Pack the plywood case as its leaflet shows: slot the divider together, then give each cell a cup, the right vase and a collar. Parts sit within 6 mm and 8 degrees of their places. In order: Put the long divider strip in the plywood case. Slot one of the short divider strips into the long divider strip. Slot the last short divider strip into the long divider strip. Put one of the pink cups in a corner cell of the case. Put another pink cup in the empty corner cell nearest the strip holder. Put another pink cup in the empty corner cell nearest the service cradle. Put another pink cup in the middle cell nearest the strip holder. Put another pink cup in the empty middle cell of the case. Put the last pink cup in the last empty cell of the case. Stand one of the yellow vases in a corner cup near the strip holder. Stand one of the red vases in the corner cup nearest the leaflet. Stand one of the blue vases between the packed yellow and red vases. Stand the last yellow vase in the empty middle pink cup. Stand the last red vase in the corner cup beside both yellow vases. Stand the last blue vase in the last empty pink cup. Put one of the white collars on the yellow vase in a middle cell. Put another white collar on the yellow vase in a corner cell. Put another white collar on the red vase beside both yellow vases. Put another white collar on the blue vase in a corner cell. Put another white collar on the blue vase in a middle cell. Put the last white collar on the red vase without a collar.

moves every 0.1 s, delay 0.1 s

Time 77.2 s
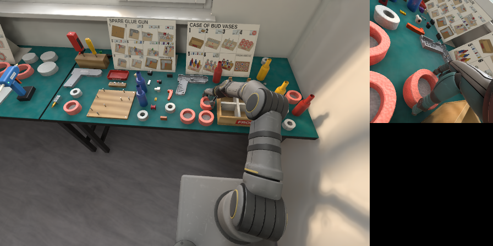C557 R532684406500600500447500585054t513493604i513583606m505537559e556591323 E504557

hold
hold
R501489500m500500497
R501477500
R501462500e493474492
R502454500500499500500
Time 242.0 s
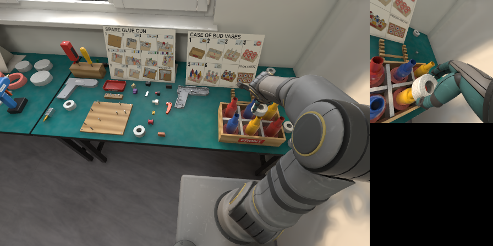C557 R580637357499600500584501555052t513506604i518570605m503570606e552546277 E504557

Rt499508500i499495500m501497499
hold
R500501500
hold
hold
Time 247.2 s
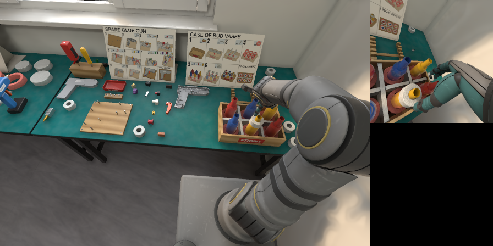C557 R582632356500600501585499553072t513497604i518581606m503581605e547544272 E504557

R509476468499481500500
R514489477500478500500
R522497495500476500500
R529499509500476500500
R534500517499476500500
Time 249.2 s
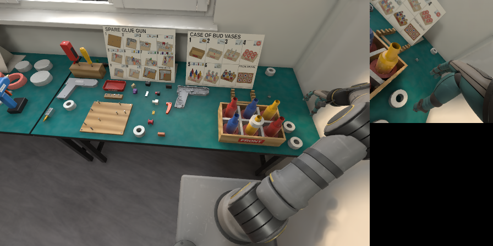C557 R637650367500600500508500600072t513497604i518581606m503581605e587572292 E504557

R499563501
R499554500
R499535500
R500517500
hold
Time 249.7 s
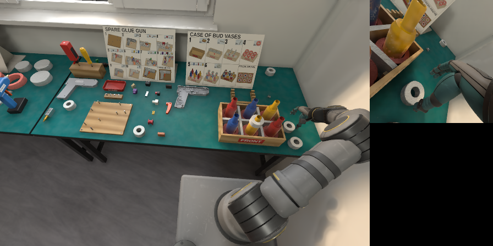C557 R636674367500600500508500600072t513497604i518581606m503581605e593583294 E504557

R500500500
hold
R500501500
R500511501
R499521501
R499525501
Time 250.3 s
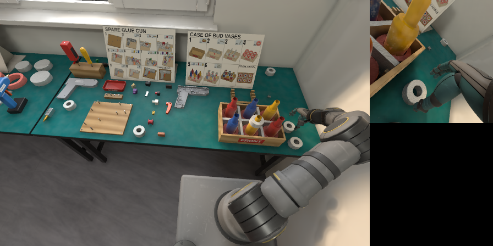C557 R636676367500600500508500600072t513497604i518581606m503581605e594585295 E504557

R499523500
R500520500
R500517500
R500511500
R499506500
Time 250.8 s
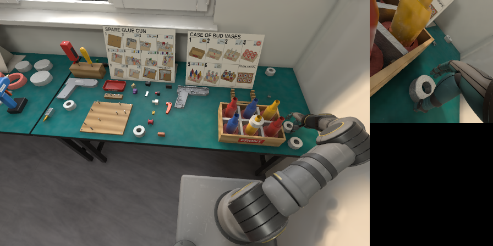C557 R636685367500600500508500600072t513497604i518581606m503581605e596591295 E504557

hold
Rt500503500i500499500m500497500
Rt500505500i500496500m500495500
Rt500505500m500495500
Rt500505500i500497500m500495500
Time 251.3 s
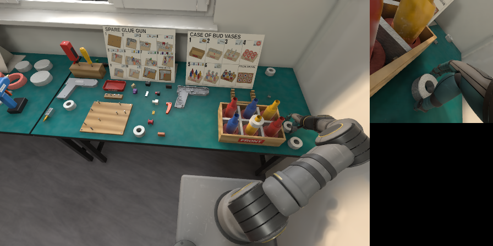C557 R636686367500600500508500600065t513501604i518579606m504578605e596591295 E504557

Rt500505500i500497500m500495500
Rt500505500i500497500m500495500
Rt500505500i500497500m500495500
Rt500505500i500497500m500495500
Rt500499500i500497500m500501500
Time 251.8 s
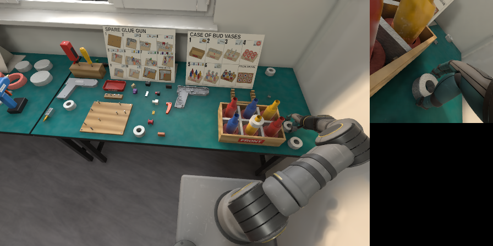C557 R636686367500600500508500600054t513506604i518573606m503572605e596591295 E504557

Ri500497500m500501500
Ri500497500
Ri500497500
Rt500501500i500501500
Rt500506500i500499500m500498500
Rt500509500i500497500m500497500
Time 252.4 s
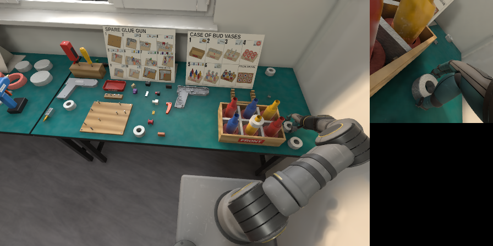C557 R636686367500600500508500600055t513505604i518572606m503573605e596591295 E504557

Rt500507500
Rt500507500i500495500m500497500
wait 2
R500486500
R500471500
R500453500
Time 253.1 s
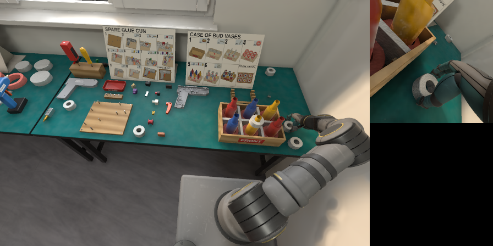C557 R636683367500600500508500600052t513507605i518571606m503572606e595588295 E504557

R499443500500499500500
R496436502500498500500
R490434504
R478438509499497500500
R466443514499497501500
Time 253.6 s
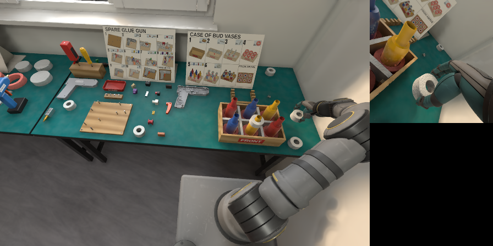C557 R633656369501600501506499600052t513507605i518571606m503572606e587572292 E504557

R457448517499496501500
R453451519500497501500
R450457520500496500500
R451468519500496500500
R463495515500496500500
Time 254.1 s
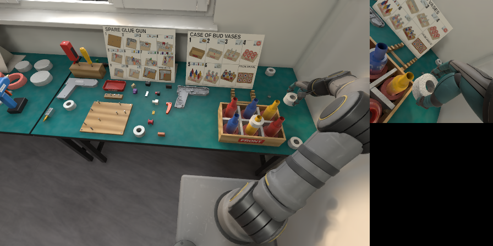C557 R613637376500600500500500600052t513507605i518571606m503572606e574560292 E504557

R478520509500497500500
R491526504
R497516501500499501500
hold
hold
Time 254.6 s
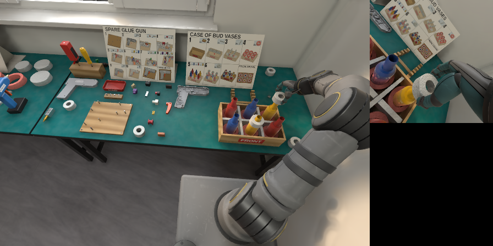C557 R608643378500600500498500600052t513507605i518571606m503572606e574561293 E504557

hold
R500503501500500499500
R500507501501500498500
R499510500
R500512500
R500514500
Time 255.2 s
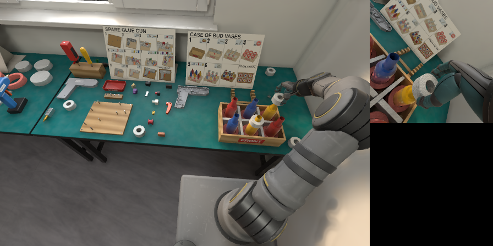C557 R608645378501600501498499600052t513507605i518571606m503572606e575561293 E504557

R500518500
R500521500
R500522500
R500519500
R500515500
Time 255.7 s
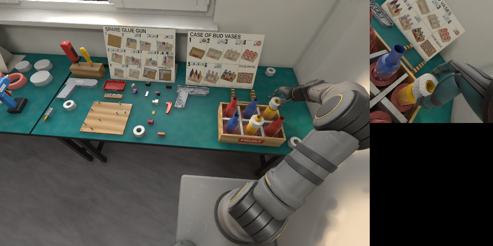C557 R608653378501600501498499600052t513507605i518571606m503572606e578565295 E504557

R500509500500500499500
hold
hold
Rt502507500m500497499
hold
